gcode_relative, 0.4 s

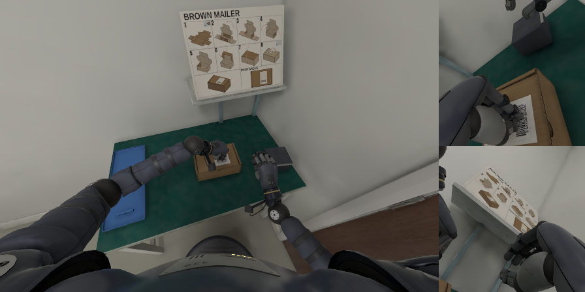R 468 -150 940, 91 18 -37, 36 7 93, 13, tips 15 33 125, 21 61 125, 4 61 125, -13 61 122, -28 64 110. L 523 -8 857, 12 -3 -99, -51 86 -9, 0, tips 13 -44 122, 22 -51 126, 4 -50 125, -12 -50 122, -27 -52 109. Base. Head 0 52. Camera 125 0 1469, 62 0 -79, 0 -100 0

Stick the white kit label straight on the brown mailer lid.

T1 G91 G1 X0.0 Y0.0 Z0.0 A0.0 B0.0 C0.0 S13.0
T2 G91 G1 X-4.6 Y0.0 Z-10.8
